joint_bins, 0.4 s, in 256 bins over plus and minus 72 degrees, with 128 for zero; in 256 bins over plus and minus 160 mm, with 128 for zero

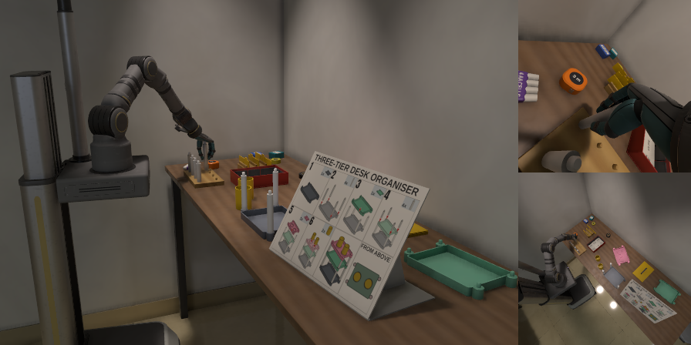R joints -57 46 -2 91 121 -22 -93, 411 416 77, 0 0 -100, 94 34 0, 14, tips 13 22 105, 18 50 105, 3 47 106. Torso joints 572. Base. Camera 217 -1719 580, 19 95 -26, 98 -20 -2

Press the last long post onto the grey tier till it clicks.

128 128 128 128 128 128 128 0 128 134 127 127 124 127 128 128 127 128 128 128 128
